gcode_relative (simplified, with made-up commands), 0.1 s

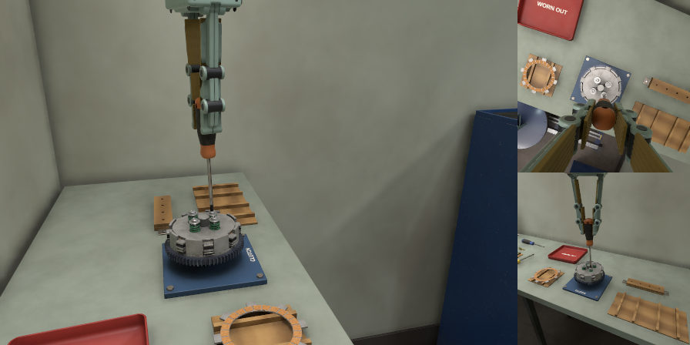R 796 -35 268, 0 0 -100, 80 -60 0, 31. Base. Camera 429 524 395, 41 -85 -32, -90 -44 0

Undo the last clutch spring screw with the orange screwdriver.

G91 G1 X-0.8 Y0.2 Z0.0 A0.0 B-0.2 C8.4 S21.4
